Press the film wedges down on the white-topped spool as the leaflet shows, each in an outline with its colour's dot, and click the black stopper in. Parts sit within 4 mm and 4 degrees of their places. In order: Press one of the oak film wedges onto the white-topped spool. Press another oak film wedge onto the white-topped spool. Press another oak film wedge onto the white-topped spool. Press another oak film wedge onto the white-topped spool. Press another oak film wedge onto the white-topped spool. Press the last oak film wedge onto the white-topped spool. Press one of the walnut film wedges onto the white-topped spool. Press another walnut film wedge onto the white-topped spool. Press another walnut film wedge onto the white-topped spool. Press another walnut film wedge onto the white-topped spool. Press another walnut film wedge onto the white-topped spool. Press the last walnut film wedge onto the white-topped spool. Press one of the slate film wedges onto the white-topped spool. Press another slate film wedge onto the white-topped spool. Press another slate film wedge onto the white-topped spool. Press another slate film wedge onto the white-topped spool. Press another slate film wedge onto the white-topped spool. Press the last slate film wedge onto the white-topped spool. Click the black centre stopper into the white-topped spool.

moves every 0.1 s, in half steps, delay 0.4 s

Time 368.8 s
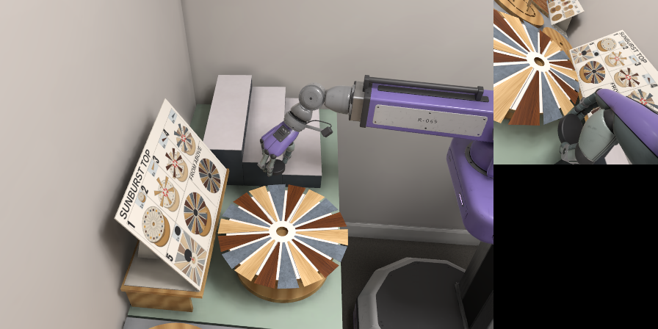C544 R512726481489598514423501436049t515513622i524576623m506578623r492529564l483531557e561676490

R506506388498462500500
R507510409498468501500
R506514429496474501500
R503512455498484500500
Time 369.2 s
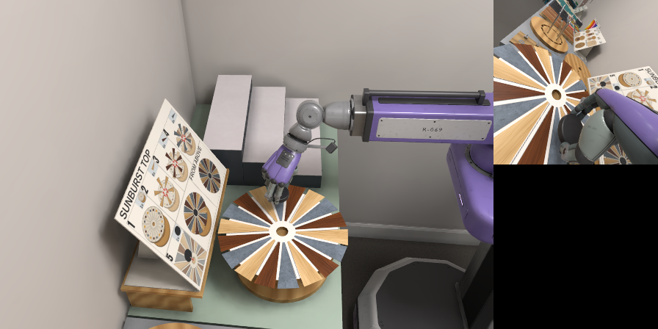C544 R513727455486598511446501416049t515513622i524576623m506578623r492529564l483531557e558676475

R502506476498492500500
R502502490498496500500
hold
hold
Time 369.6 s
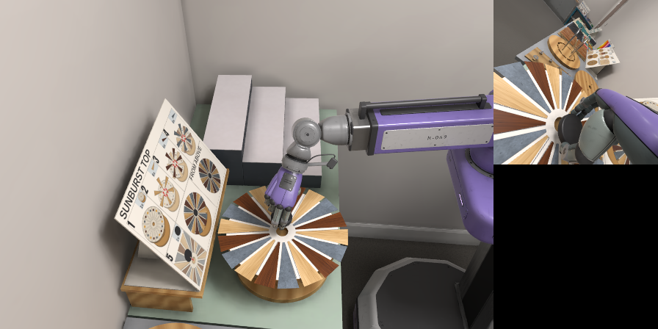C544 R514729438484598507464500407049t515513622i524577623m506578623r492529564l483531557e554678463

hold
R502508499
R503516497
R503518497
